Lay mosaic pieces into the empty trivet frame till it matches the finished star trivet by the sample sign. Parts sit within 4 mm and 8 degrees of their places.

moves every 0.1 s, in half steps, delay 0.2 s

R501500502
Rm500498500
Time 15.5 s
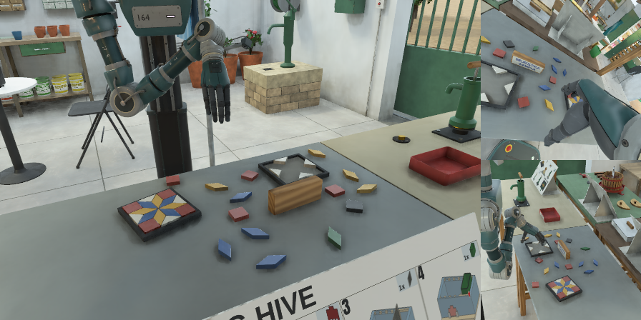C526 R487575486500600500514500401096t515488623i521606624m504606625r487607622l472604602e414574513

Ri498500500m500481499r500489501l500498501
Ri496500500m500456485r500458494l502476507
Ri495500500m502446462r502437467l506446496
Rm502461457r503451448l507440468
Ri498500500m502484471l505464455
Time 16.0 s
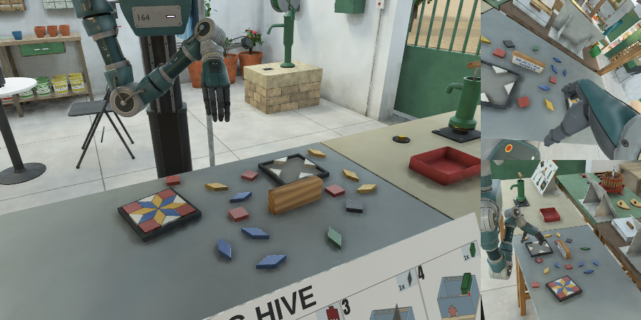C526 R487575486500600500514500401084t515488623i518605624m504570616r487574619l473587608e414574513

Rl501491466
Rm500499494l500501485
Rm500500495r500501495
Rl500500497 B501502504
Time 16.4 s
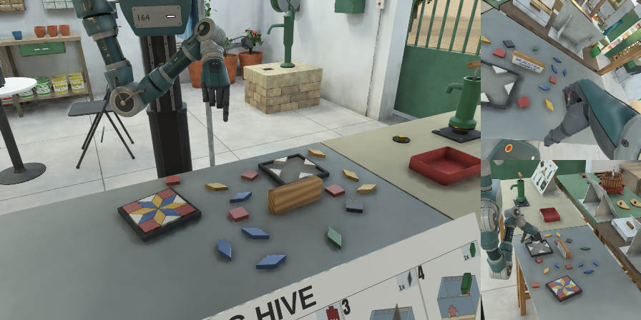C526 R487575486500600500514500401071t515488623i515605624m506543579r490539571l479538563e414574513

B502508514
B503516529
B505525544
B506532556
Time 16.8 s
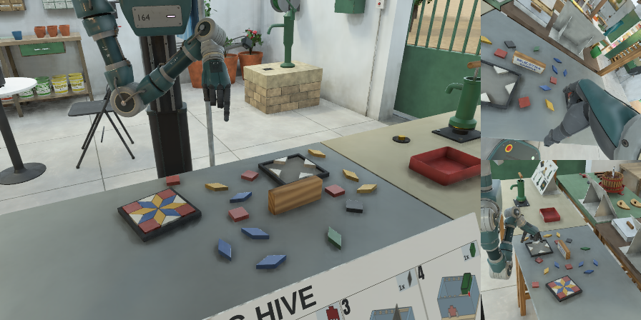C526 R490575487500600500517500401072t515488623i515606624m506543574r490540566l478539560e418574512

B507538566
B507543574
B507545579
B507546581
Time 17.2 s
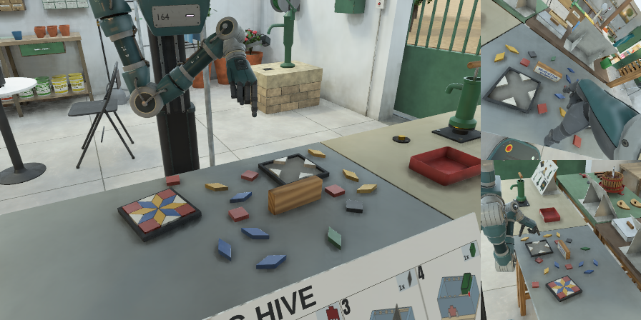C526 R512575497500600500532500405071t515488623i515606624m506543574r490540566l478539559e438573510

B507544579
B507542574
B506538567
B505532557
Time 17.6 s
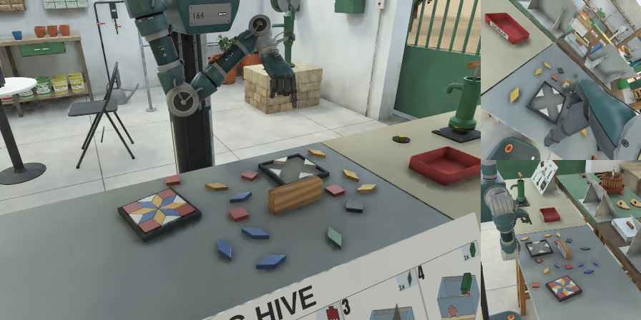C526 R539575516499600500552500415071t515488623i515606624m506543574r490540566l478539559e463574512

B505525545
B504517530
B502509515
hold
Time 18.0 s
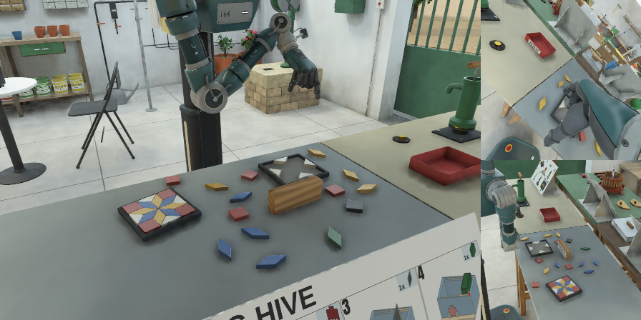C526 R554575532499600500565500424071t515488623i515606624m506543574r490540566l478539559e478574517

hold
hold
hold
hold
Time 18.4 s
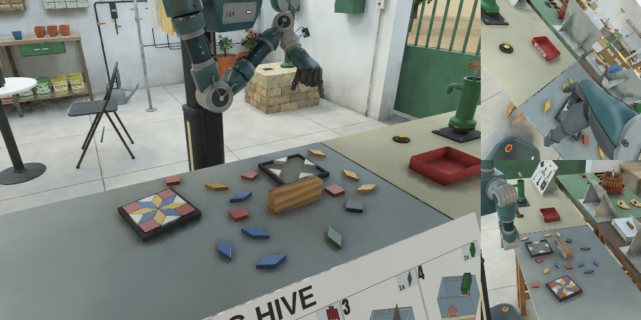C526 R555575534500600500566500425071t515488623i515606624m506543574r490540566l478539559e478574517

hold
hold
hold
hold
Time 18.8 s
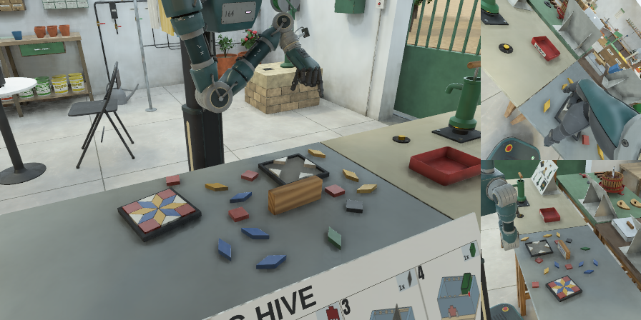C526 R555575534500600500566500425071t515488623i515606624m506543574r490540566l478539559e479574517

R499504496
R495514485500502500500e490502478
R489528468e483504457
R484540448499504503500e474504437
R480548431499506503500e466502423
R474552414499510503500e459496408
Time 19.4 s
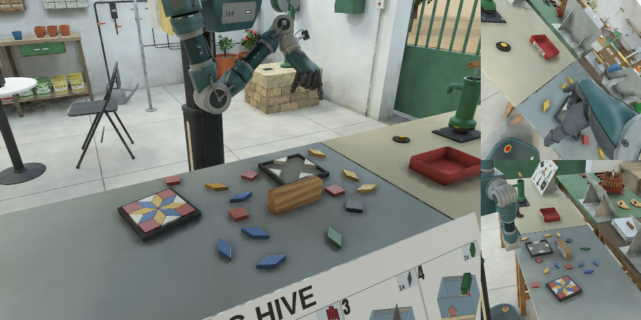C526 R554579530499600500565500424071t515488623i515606624m506543574r490540566l478539559e475574510

R468552399499514503500e450490395
R462548386501516502500e446478388
R457538377500518500500e440468385
R453528372500520500500e437458389
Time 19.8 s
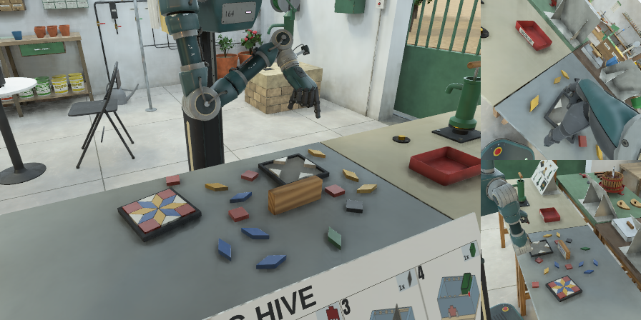C526 R549589511497600499559501419071t515488623i515606624m506543574r490540566l478539559e466572490

R451518373500522500500e439450394
R453506379500524500500e441444404
R453498390499522498500e444444418
R457490403499520498500e448446431
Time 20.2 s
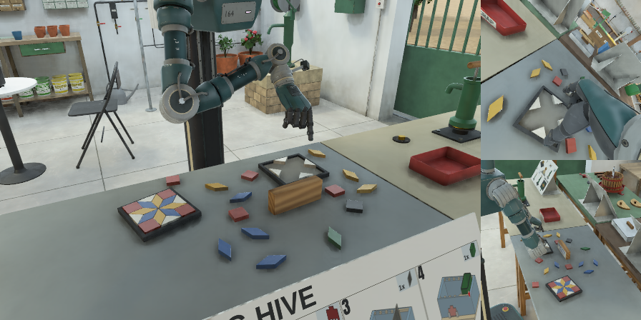C526 R540595485497600500547501412071t515488623i515606624m506543574r490540566l478539559e454563468

R463488420499518498500e455452446
R472486440499516498500e467458461
R480490462499512498500e476472474
R490494482
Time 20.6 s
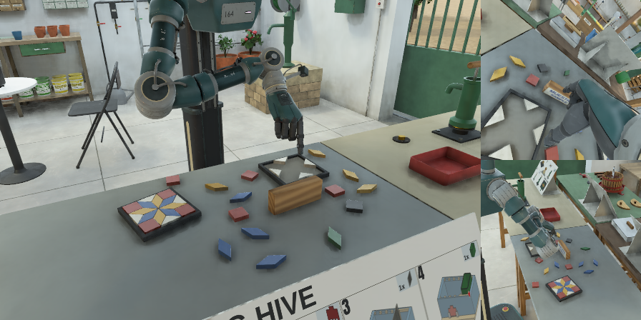C526 R532594468499600500536500407071t515488623i515606624m506543574r490540566l478539559e447555459

hold
R501498502500500500500
hold
hold
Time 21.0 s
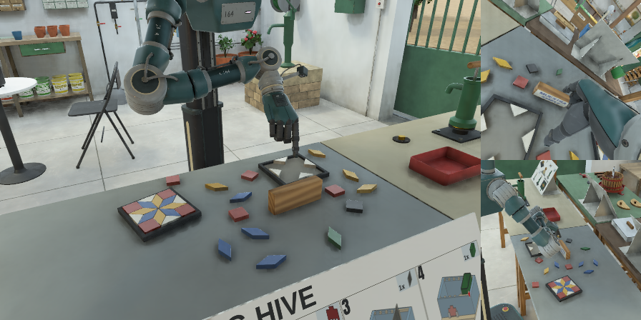C526 R530592462500600500531500405071t515488623i515606624m506543574r490540566l478539559e444551455

R499500503
hold
hold
R499500504
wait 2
R499498504
hold
R500498500t500502501i500498501
R498500488t500507502i500493502
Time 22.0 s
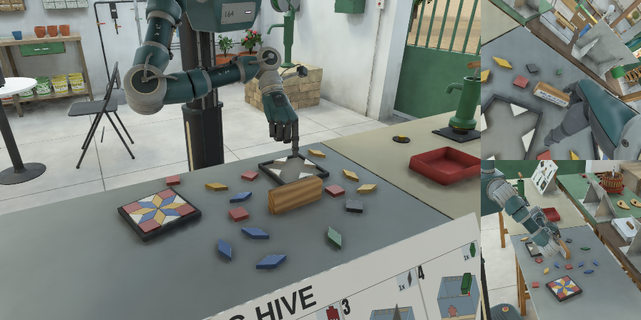C526 R529592462500600500531500405071t515488623i515606624m506543574r490540566l478539559e443551455

R494500470500504500500t500512501i500488501
R487504445500506500500t500513500i500489500
R483510421500508500500t500509500i500492498
R478518408498510501500i500491489
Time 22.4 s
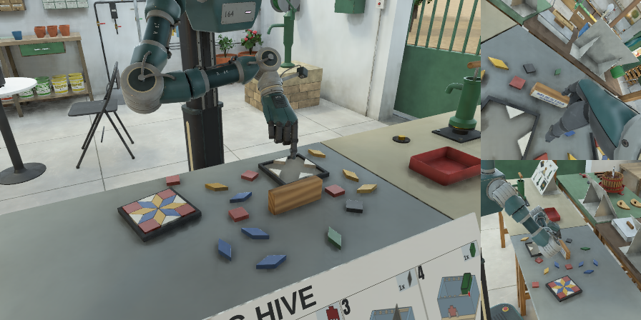C526 R528593456500600500529500404054t515498624i515592626m506543574r490540566l478539559e441549454

R479524405497512499500i500488482e469468483
R480528407499510498500t500500497i501490485
R480528407500510500500t500505492i501492493
R479530410500510500500t501511484i501497499
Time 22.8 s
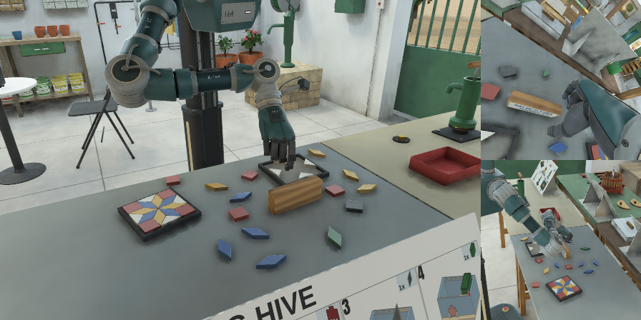C526 R524598437500600500522500402041t515504624i516577609m506543574r490540566l478539559e435543451

R479528410497510499500t500510484i500497500
R478528408497510499500t501510490
R478528408498512501500t499499502i500497499
R478528408498512501500t500506500i501492497m500500498r500500498l501501498
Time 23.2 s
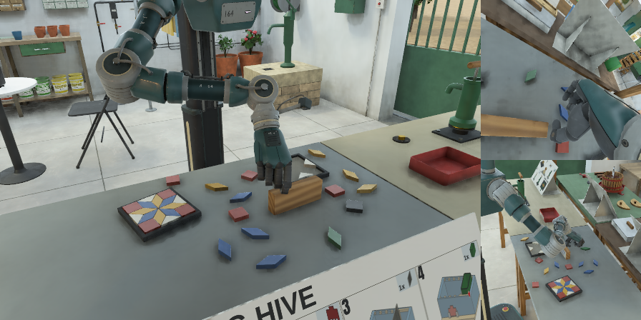C526 R520604418500600500515500401026t516517608i516573608m506543574r490540566l478539559e433541450

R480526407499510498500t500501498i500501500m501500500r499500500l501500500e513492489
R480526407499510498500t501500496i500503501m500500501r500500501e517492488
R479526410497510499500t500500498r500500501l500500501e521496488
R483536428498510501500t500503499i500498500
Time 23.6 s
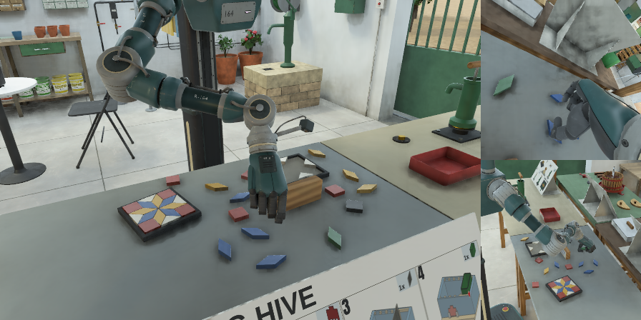C526 R516610399500600501508501400023t516519607i517572607m507543574r490540566l479539559e435540448

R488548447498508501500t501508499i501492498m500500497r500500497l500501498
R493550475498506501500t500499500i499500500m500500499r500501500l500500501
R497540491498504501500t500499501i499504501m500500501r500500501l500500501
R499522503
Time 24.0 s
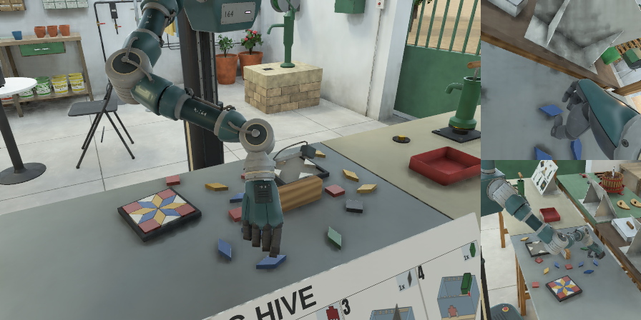C526 R514618387500600501502501400016t517524606i517567606m506543573r490540565l479539558e440541447

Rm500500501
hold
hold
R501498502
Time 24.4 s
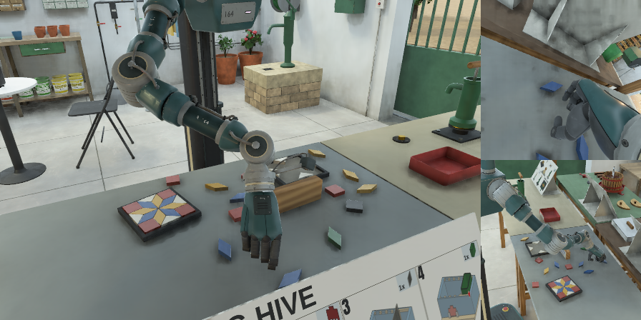C526 R514622387500600500501500400021t516522607i516573608m506543574r490540566l478539560e442543448

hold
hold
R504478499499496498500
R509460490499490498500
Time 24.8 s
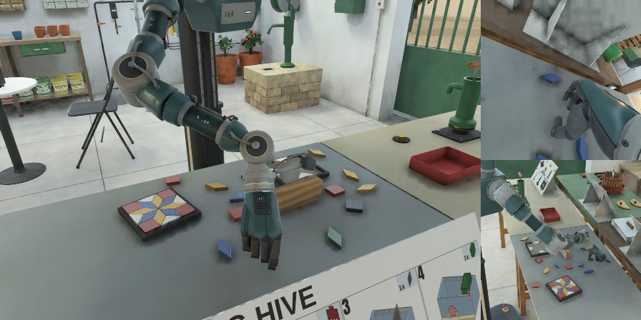C526 R514622387500600500501500400021t516522607i516573608m506543574r490540566l478539560e442543448

R530452458500480500500
R549464428500474500500
R559492415500472500500
R551526429500476500500
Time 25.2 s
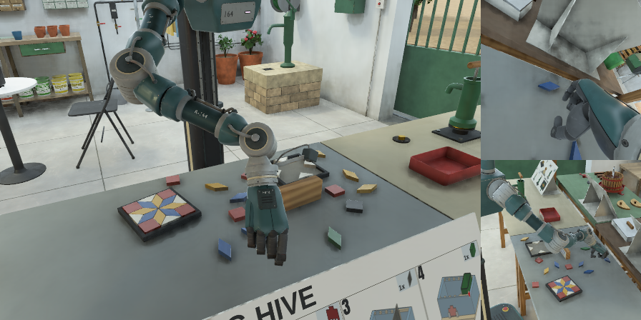C526 R519614379500600500513500401021t516522607i516573608m506543574r490540566l478539560e446540445

R532542457497482499500
R512538481497488499500
R499524498
hold
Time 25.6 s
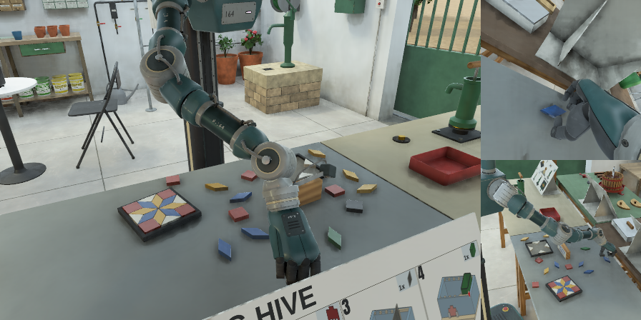C526 R527621369500600501527501404021t516522607i516573608m506543574r490540566l478539560e461540444

hold
hold
hold
hold
hold
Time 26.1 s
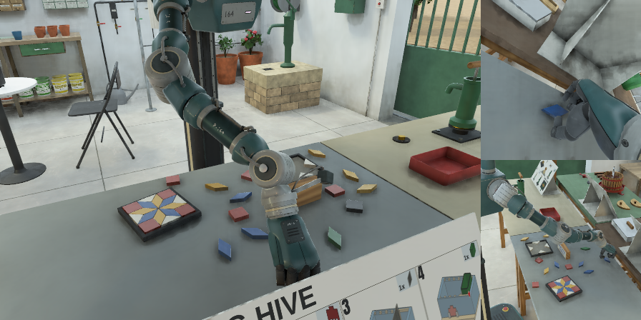C526 R527622369500600501527500404021t516522607i516573608m506543574r490540566l478539560e462541445

R501496504
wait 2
R500508506
R501518508t501503500i501497500
R500522506t501505500i501495500
R501516504i501495500
Ri500495500
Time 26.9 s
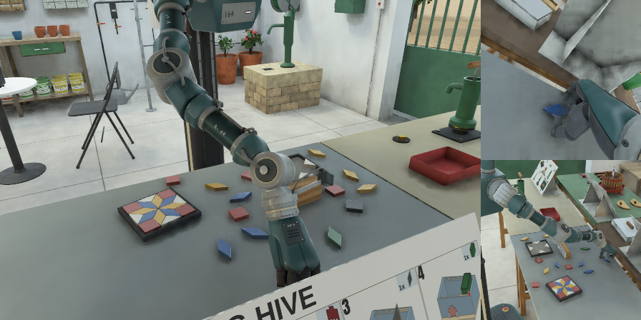C526 R527624369500600501527501404020t516522607i517572608m506543574r490540566l478539560e463541445

R499500504i500495500
Rt500502499i500495500
Rt500499499i500499499
Rt500502498i501498498m500500498r500500498l501500498
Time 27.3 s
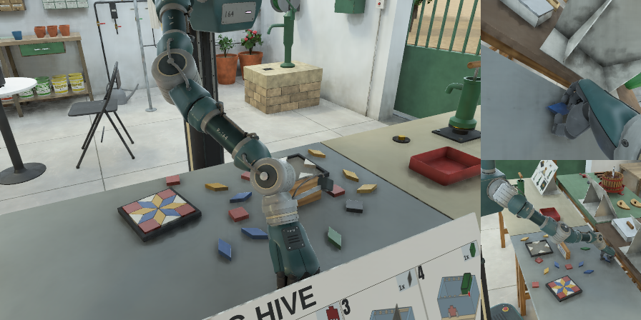C526 R527626369500600501527500404013t517526607i517566608m506543574r490540566l478539560e465542446

Rt500503499i501497498m500500497r500500497
Rt500503499m500500497r500500497l501500497
Rt500504499i500495499m500500497r500500497
Rm500500497r500500497l501500497
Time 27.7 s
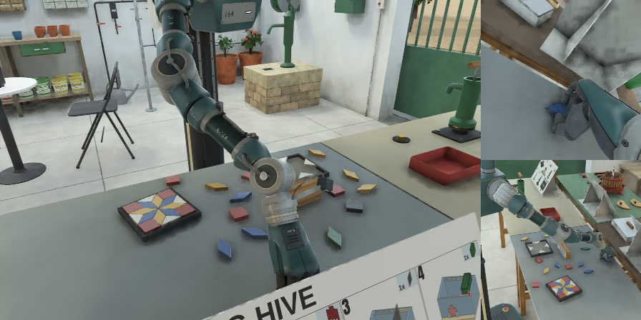C526 R527626369500600501527500404012t517527606i518565607m506543572r490540564l479539558e465542446

R499492504i501494498m500500497r500500497
R499480504m500500497r500500497l500500498
R500458506m500500497r500500497l500500498e472484487
R500434511500498500500e455476482
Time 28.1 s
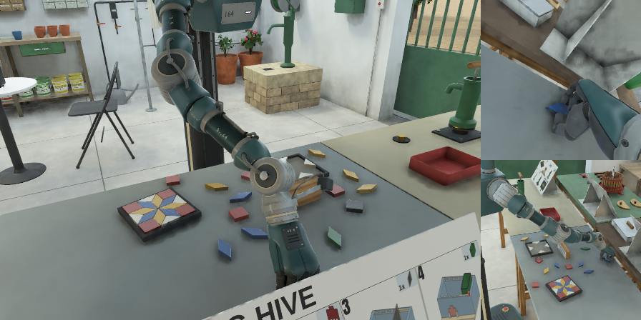C526 R527626369500600501527500404012t517527607i518565608m506543568r490540560l479539555e463542446

R503416533500496500500m500500497r500501498l500501498e439474483
R505408562500496500500e426476490
R507420593500496500500e427482496
R509442616502494499500m500501499r499501499l500501499
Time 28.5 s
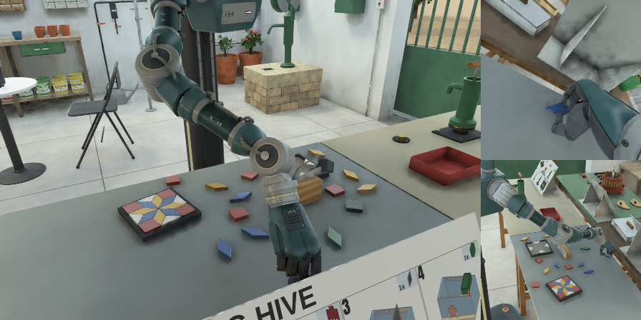C526 R527613373500600500529500404012t517527607i518565608m506544565r491540558l479540552e451537443

R510468630503494501500
R511484634503494501500
R512496636503494501500m500501499r500502499
R510500636
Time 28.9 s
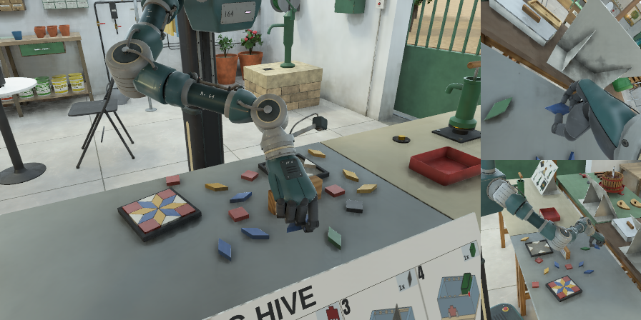C526 R528602395501600499531499405012t517527607i518565608m506544563r490541557l478541551e439537444

R510500636503496501500e489518517
R509500635503494501500e495520517
R511502634500494500500e502526518
R509504635500494500500e509534525
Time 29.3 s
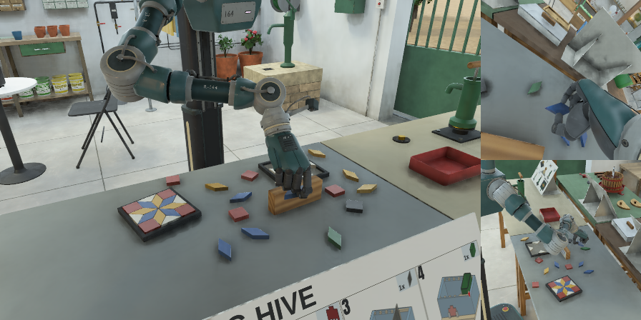C526 R529601418501600500534500406013t517527607i518565608m506545562r490543556l478541551e437540447

R510504636e516538526
R509504635503496501500
R511514632503494501500
R509528628
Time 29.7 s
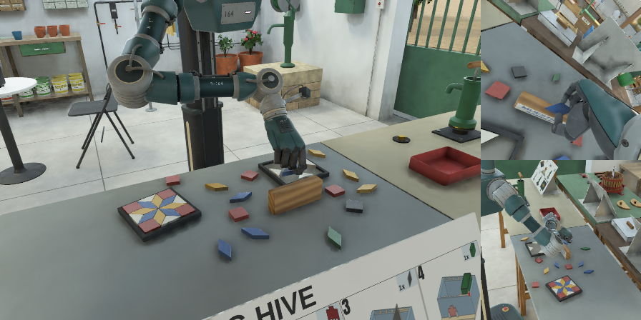C526 R531602448501600500537499407013t517527607i518565608m506545562r490543556l478541551e439549454

R506548612500496500500
R504566590500496500500e517538543
R502570559501496502500e511524530
R502560529
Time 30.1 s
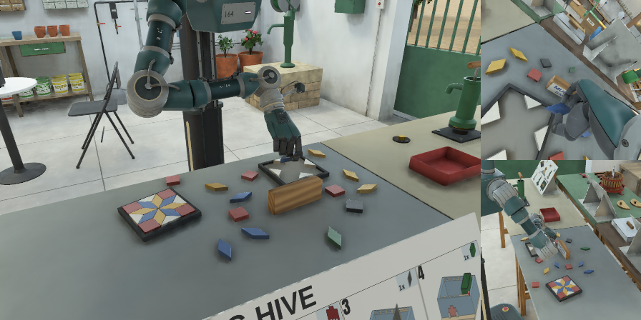C526 R533608471501600500540500408013t517527607i518565608m506545562r490543556l478541551e444558463

R500538511500498500500
R499518504
hold
hold
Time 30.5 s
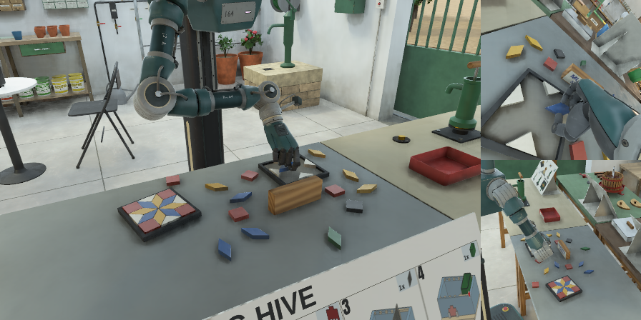C526 R533619477500600500542500409013t517527607i518565608m506545562r490543556l478541551e445560466

hold
R503502501504500499500
R502504499506500498500
R502510499
R500514500502498499500t500503499i500496498
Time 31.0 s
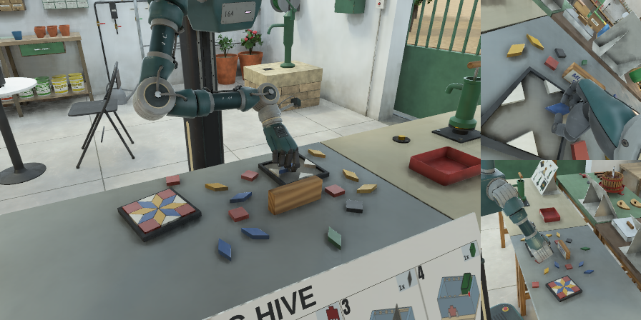C526 R533620477501600502542501409013t517527607i518565608m506545562r490543556l478541551e444560466

R499516503t500501499i500498499
R497516503t500499500i500501500
Rt500498500
R499502503t500497500i500502500
